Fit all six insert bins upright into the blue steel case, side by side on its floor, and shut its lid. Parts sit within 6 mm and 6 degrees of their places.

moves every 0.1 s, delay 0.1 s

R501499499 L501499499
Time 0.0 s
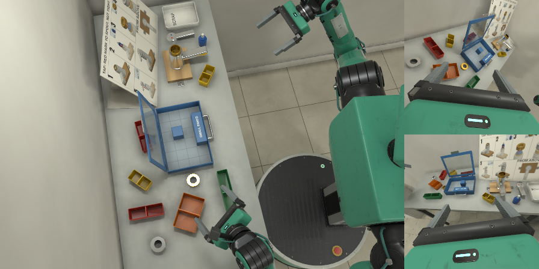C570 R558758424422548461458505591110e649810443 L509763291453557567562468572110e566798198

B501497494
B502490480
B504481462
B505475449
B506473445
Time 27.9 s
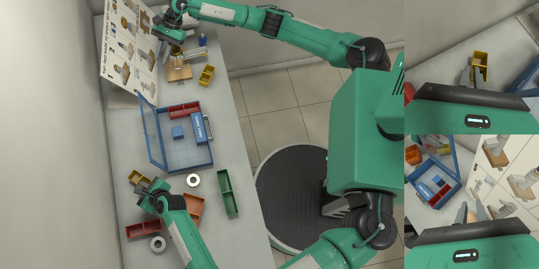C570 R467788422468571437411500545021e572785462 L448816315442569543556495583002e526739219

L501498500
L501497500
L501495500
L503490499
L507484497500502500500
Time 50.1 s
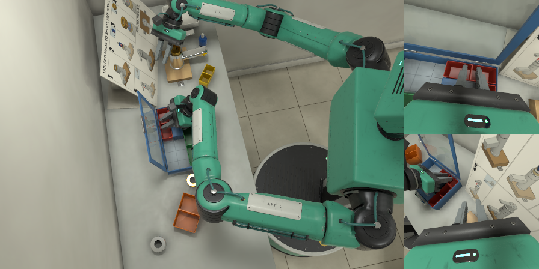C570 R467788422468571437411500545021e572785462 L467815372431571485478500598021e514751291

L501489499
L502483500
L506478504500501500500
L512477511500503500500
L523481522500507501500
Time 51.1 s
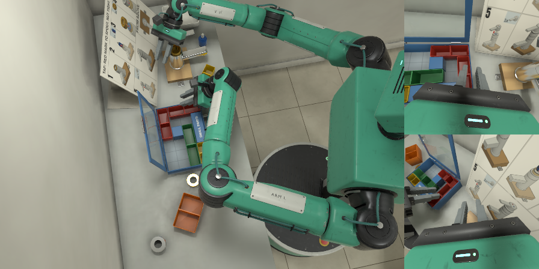C570 R468788422468571437411500545021e572784462 L488803393429570503504500600021e515743300

L543499545501519500500
L545500544501518500500
L541501539500515500500
L534502533500511500500
L524504524501507500500
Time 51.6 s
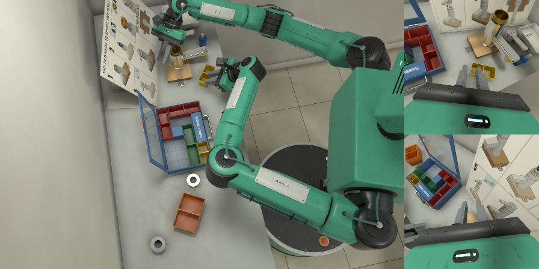C570 R468788422468571437411500545021e572785462 L510804416433570525535500594021e521744314

L516505514e507503514
L509504506500501500500
hold
L501499500
hold
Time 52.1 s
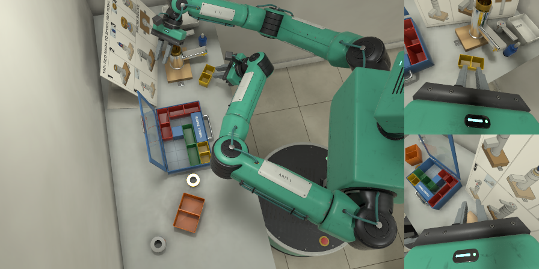C570 R467788422468571437411500545021e571785462 L516806422434570528539500592021e524746320

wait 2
L491503502
L481507506501501501500
L478513507
L481518507
L489518504
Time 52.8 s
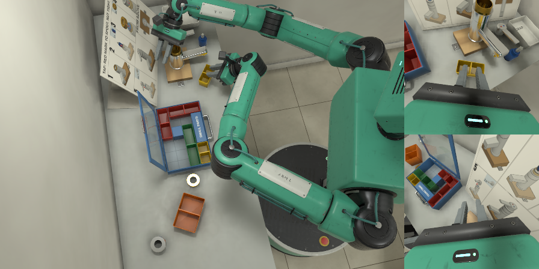C570 R467788422468571437411500545021e571785462 L510809424434569529540500592021e524748321

L496513501
L500507499
hold
hold
hold
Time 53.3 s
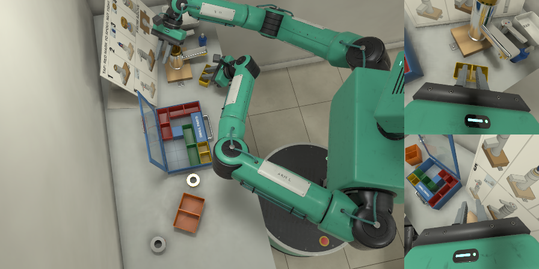C570 R468788422468571437411500545021e572785462 L506815426434569529540500592021e525752322

L501499499500500500479
L501500499
L501499499
hold
L500497499
L500494499
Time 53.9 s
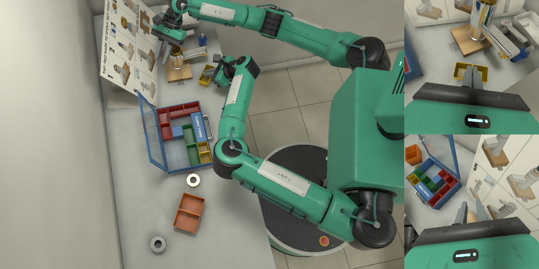C570 R467788422468571437411500545021e571785462 L506816426434569529540500592002e525752322

L501486499
L501477497
L497469492500504500500
L493466484500510500500
L486472471500517500500e478476451
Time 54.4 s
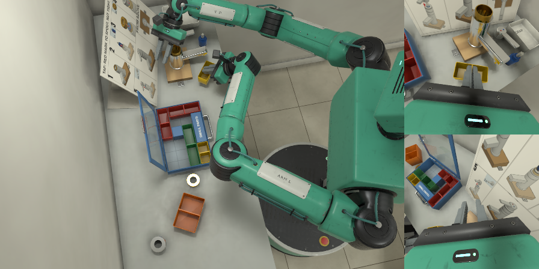C570 R468788422468571437411500545021e571785462 L505805424435569532544500590002e523747319

L481480461500524500500
L478490453500529499500
L479496451499532498500e485487421
Re499500498 L480499453498531497500e493481432
L483499458497528495500
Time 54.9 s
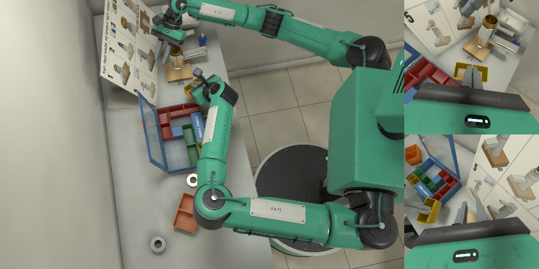C570 R467787422468571437411500545021e572784462 L494798403458571557580500560002e512737285

L484500460496524494500
L481496459496522495500
L483499461497518495500
L488503470499511496500
L492506481500506498500
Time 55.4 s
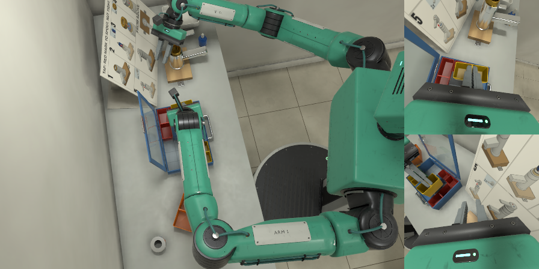C570 R468788422468571437411500545021e572785462 L485798382488577563597495525002e512731262

L497504491
L499501496
hold
hold
hold
L502504499500500501500
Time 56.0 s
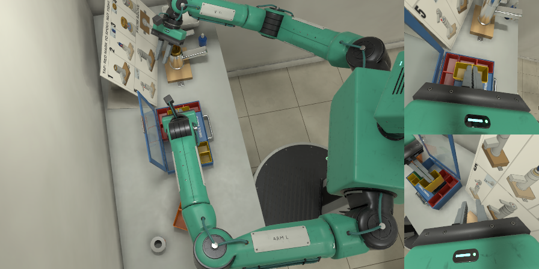C570 R468788422468571437411500545021e572785462 L483800379491577563597494522002e512735257

L503508499
L503509498
L501507499
L499505500
L498505501500500501500
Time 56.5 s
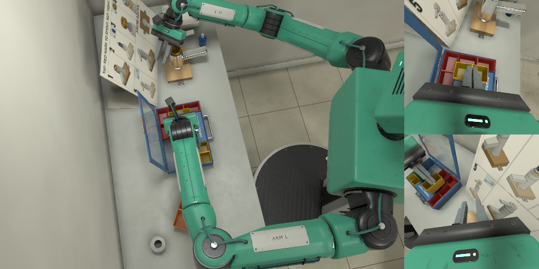C570 R467788422468571437411500545021e572785461 L483804379490577563597495522002e512736257

L500508499503500503500
L503511497506500505500
L504513496507500506500
L503514497507500505500
L503514498504500503500e501511497
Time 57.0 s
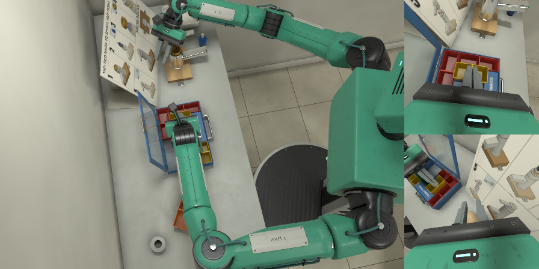C570 R467788422468571437411500545021e572785461 L483809378486572568598499521002e512740255

L502511499e500506501
L501507499
L501506499
hold
hold
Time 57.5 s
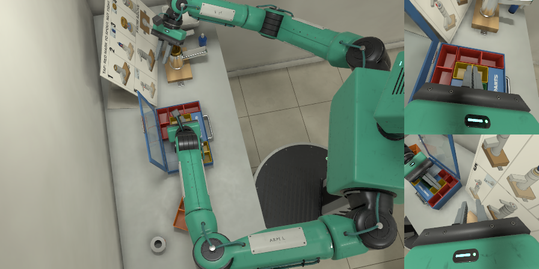C570 R467788422468571437411500545021e572785462 L483815378484569570598501521002e513743255

hold
L502500499500500500519
L502499499
L501497499
L501495499
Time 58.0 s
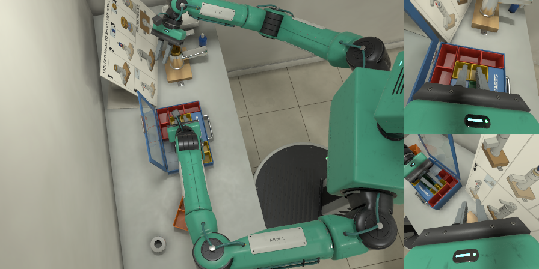C570 R467788422468571437411500545021e572785461 L483815378484569570598501521021e513743255

L501489499
L502482498
L503477490500498500500
L506476479500496500500
L509482463500491500500
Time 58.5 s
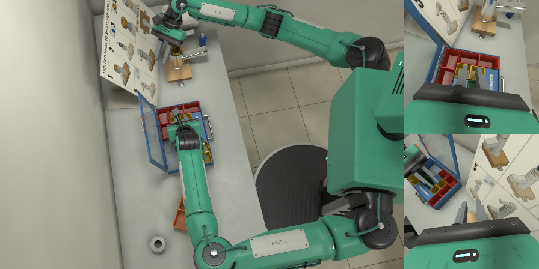C570 R467788422468571437411500545021e572785461 L484807375483569570597501523021e513740252

L512489450500485500500
L513495440499480499500
L513498437499477499500e523514448
Re498500498 L513500434499473499500e527516450
L514500434499472499500e528514455
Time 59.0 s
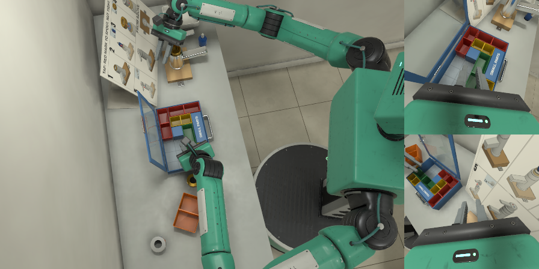C570 R467788421468571437411500545021e572785462 L489803346461570560584500554021e521740227

L514500434499472498500e529512460
L514501433498472498500e530510462
L514501432498473498500e532506464
L515502434499476498500e534501466
L515502439499479499500
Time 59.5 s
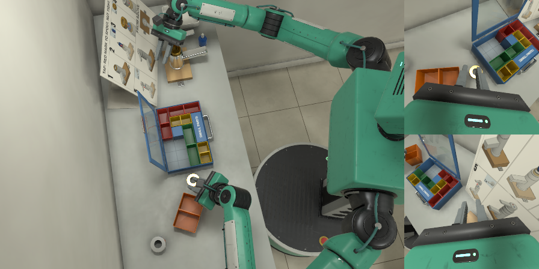C570 R467788421468571437411500545021e572785461 L495803311440572533548499588021e537746204

L514504447499484499500
L510508461499490499500
L507510475499495499500
L503507489
L502504496
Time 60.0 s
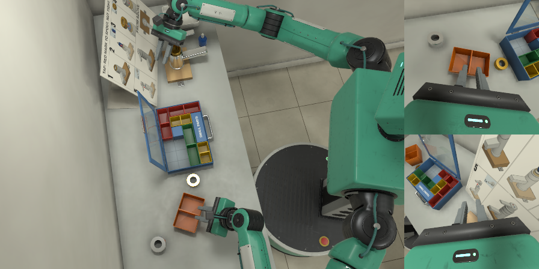C570 R468788421468571437411500545021e571785461 L500806289435573520529500596021e553747190

L501501499
hold
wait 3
L501499501
hold
hold
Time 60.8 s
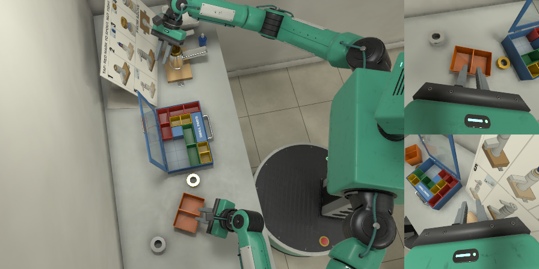C570 R467788421468571437411500545021e571785461 L500807289435573520529500596021e554747189

hold
L491504503
L481509506e485500510
L477515507
L479518507
L488518504
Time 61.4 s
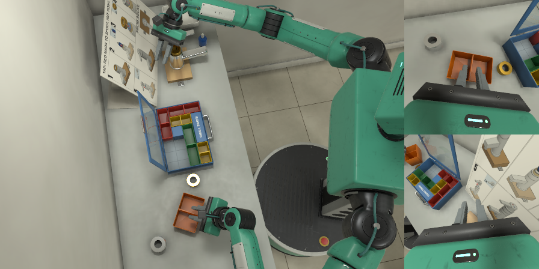C570 R467788421468571437411500545021e571785461 L493811291435573520529500596021e550748193

L496514501
L500508500
L501502500
hold
hold
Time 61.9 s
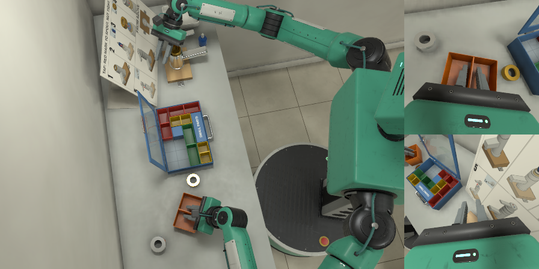C570 R467788421468571437411500545021e571785461 L490817292435573520529500596021e547751195

L501500500500501500479
hold
hold
L501498500
L501497500
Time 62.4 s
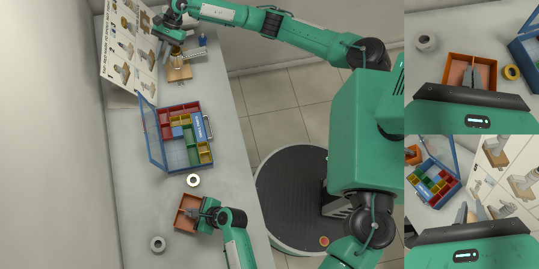C570 R467788421468571437411500545021e571785461 L490817292435573520530500596002e547751195

L501494500
L501487500
L500479501500499500500
L499470507500497500500e491487506
L497466515500495500500e481486515
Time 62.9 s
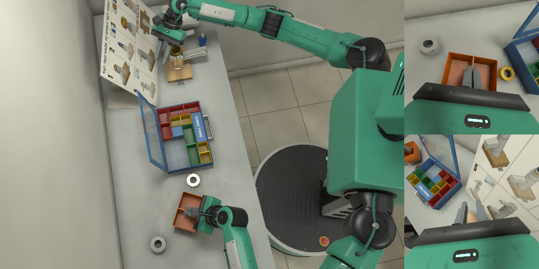C570 R467788421468571437411500545021e571785461 L490811293435574519528500596002e548749194

L493471528500491500500e466493530
L489481540500488500500e453498548
L486489551500484501500
L485494559500482502500
L485496566500481505500e451511587
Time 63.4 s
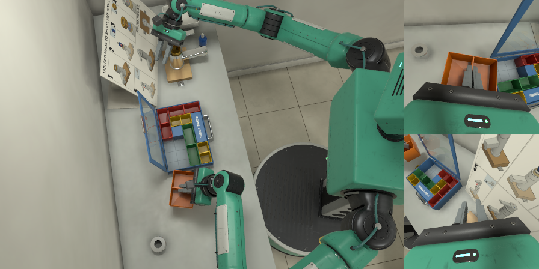C570 R467788421468571437411500545021e571785461 L485800313432573506507499600002e530746214

L485495568501482508500e461509591
L487496564502485508500e473508584
L489499555502489506500e483501571
L492502537501494504500e491493549
L495504523e496495530
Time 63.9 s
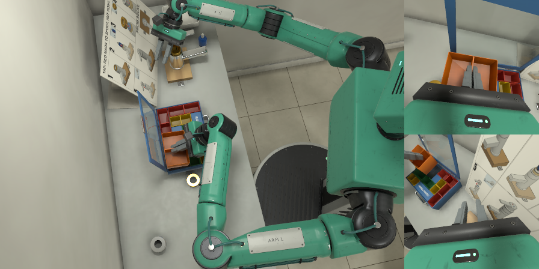C570 R467788422468571437411500545021e572785461 L478799345426566488480496598002e512749258

L497503510501499501500
L499501503
hold
hold
hold
hold
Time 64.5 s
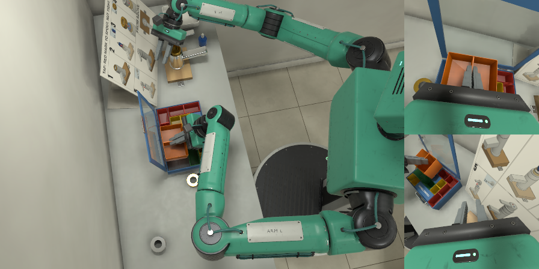C570 R468788422468571437411500545021e572785461 L477801350425565487479496598002e511748266

hold
L501499498
hold
L501499498
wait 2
L503499491
L504499484499500501500
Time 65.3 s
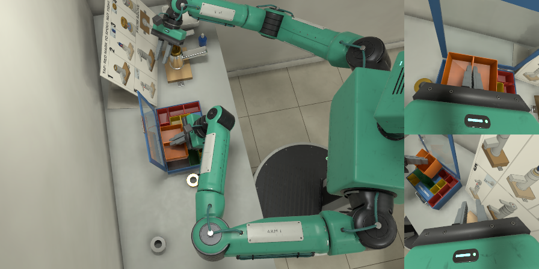C570 R467788422468571437411500545021e572785461 L477801350425565487479496598002e512748266

L504502485
L503506491
L502507495
L501506498
L502505498
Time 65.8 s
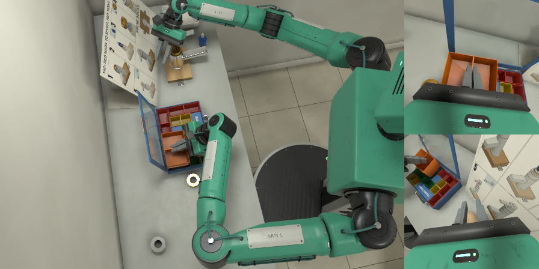C570 R467788422468571437411500545021e572785461 L478803344425564486479496598002e512749261

L503504497
L504503497
L504504497
L502508499500500497500
L499511500500500493500
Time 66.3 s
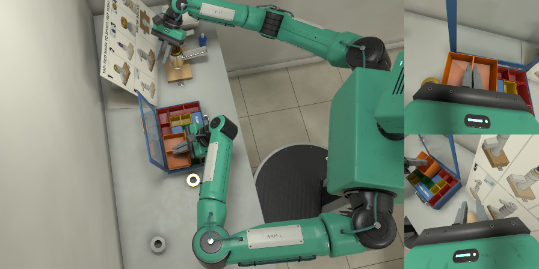C570 R468788422468571437411500545021e572785461 L479806343425565486479497598002e512751261

L498514501500500491500
L499517500499500492500
L500516499499501495500
L501512499e500503502
L501508499501500500500
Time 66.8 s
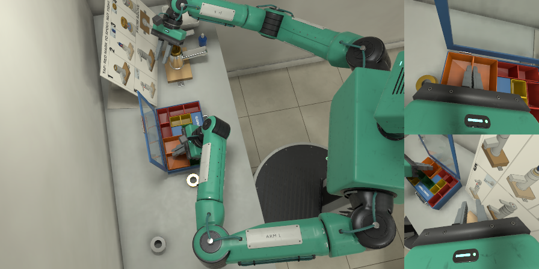C570 R467788422468571437411500545021e572785461 L478814344434573485479501598002e513754261

L501505499
hold
hold
hold
L500500499500500500519
L500499499
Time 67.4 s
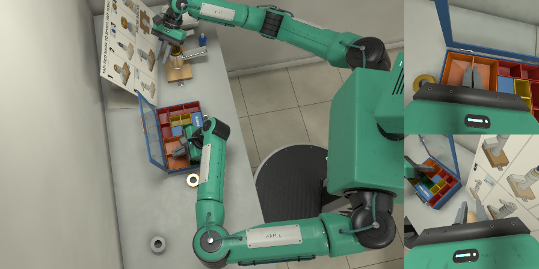C570 R468788422468571437411500545021e572785461 L478816344434573486479500598002e513755261

L500498499
L501495499
L501488499
L501479499
L501466499500500499500
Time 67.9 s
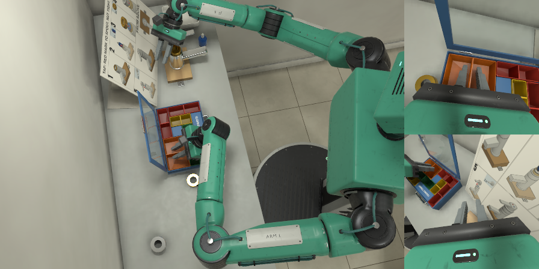C570 R467788422468571437411500545021e572785461 L478813344434573486479500598021e512754261

L501455499500500497500
L499443501501500495500
Re498499498 L498438502502499493500e499468498
Re498499498 L496437503502499491500e500467501
L493437505502500490500e500470506
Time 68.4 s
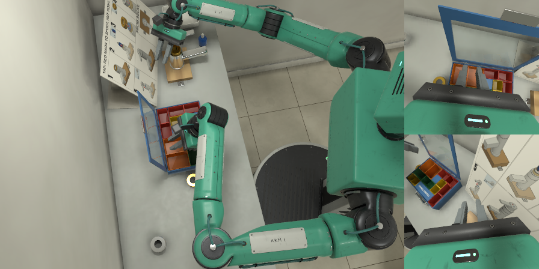C570 R468788422468571437411500545021e572785461 L477786345440579487479500598021e512741259

L489443508502500491500e500474511
L486452510502500493500e500477516
L481463513501500495500
L477473515501500496500
L477485515501500497500
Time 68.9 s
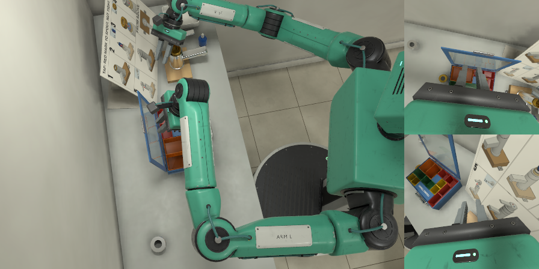C570 R468788422468571437411500545021e572785461 L469761351452587489479501598021e512727265

L480494512
L488498507
L495499502
hold
hold
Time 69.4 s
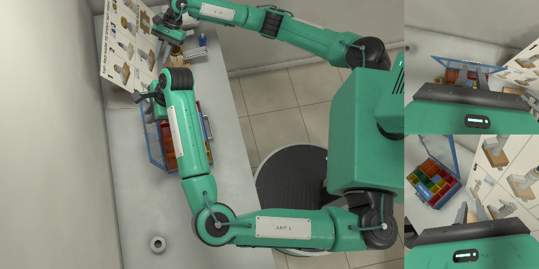C570 R467788422468571437411500545021e572785461 L462758356454588489479501598021e512725273

hold
L500503498500500500540
L499507498500500500540
L498511497500500500540
L497513497501500500523
L495515497
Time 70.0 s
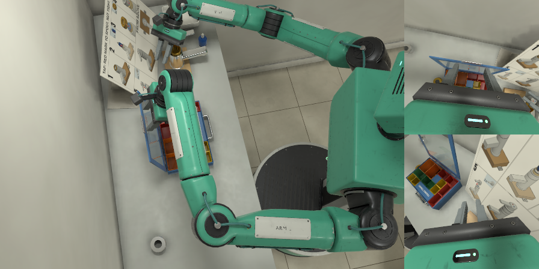C570 R468788422468571437411500545021e572785461 L461761356454588489479501598069e512727273

L494517496
L494516496
L494512497
L497506498
hold
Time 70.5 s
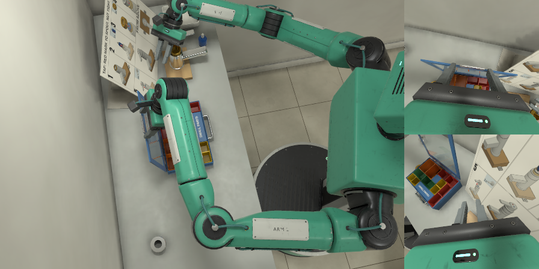C570 R467788422468571437411500545021e572785461 L458770354454588490479500598076e511731272

hold
hold
L501499499500500500479
L502499499
L504499499
L507498500500500501500
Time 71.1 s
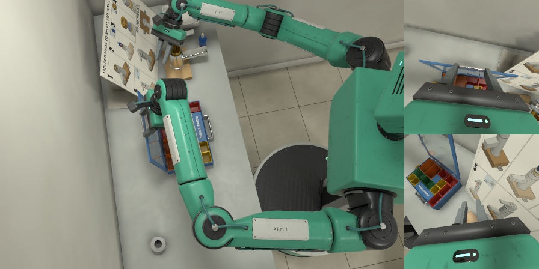C570 R467788422468571437411500545021e572785461 L458770355454588490479500598060e511731272

L513498501499500502500
L520498503499500504494
L529499505499500505500
L536501507498500506500
L542506509498500507500
